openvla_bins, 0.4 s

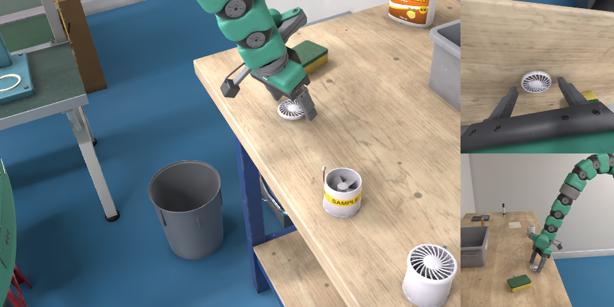R 119 -95 994, 41 50 77, -62 -47 63, 81. Camera 621, -10 -74 -66

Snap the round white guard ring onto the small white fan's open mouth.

129 130 130 128 127 129 188
